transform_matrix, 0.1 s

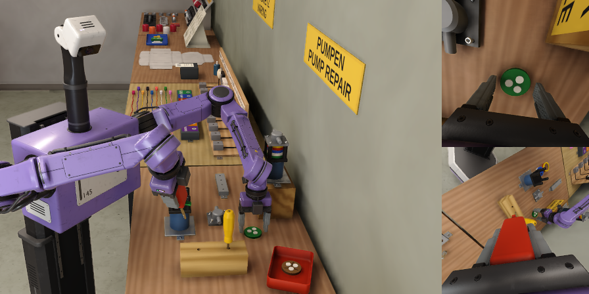R 469 -86 345, -20 52 -83, -28 78 56, 46. L 469 317 26, 0 0 -100, 76 65 0, 70. Base. Camera 1094 -870 938, -49 76 -43, 83 55 4
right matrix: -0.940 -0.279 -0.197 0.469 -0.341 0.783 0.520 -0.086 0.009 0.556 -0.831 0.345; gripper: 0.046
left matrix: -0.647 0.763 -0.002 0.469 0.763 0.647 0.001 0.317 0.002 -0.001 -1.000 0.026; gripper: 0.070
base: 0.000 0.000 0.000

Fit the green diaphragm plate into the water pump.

right matrix: -0.940 -0.279 -0.197 0.469 -0.342 0.782 0.521 -0.086 0.009 0.557 -0.830 0.346; gripper: 0.036
left matrix: -0.647 0.763 0.000 0.469 0.763 0.647 0.002 0.317 0.001 0.001 -1.000 0.015
